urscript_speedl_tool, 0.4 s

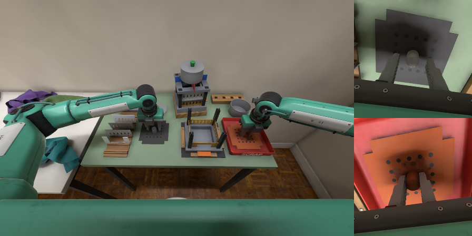R 341 545 349, 0 100 0, 100 0 -1, 23. L -119 538 383, 0 100 0, 100 0 -1, 48. Base. Head 0 50. Camera 575, 0 77 64, 100 0 0

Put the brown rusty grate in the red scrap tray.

speedl(in_tool([0.000, -0.001, 0.013, 0.00, 0.00, 0.00]), a=5) # right
rq_move(255) # right
speedl(in_tool([-0.001, -0.001, 0.038, 0.00, 0.00, 0.00]), a=5) # left
rq_move(144) # left
set_base([0.000, 0.000, 0.000])
set_head([0.00, 0.00])
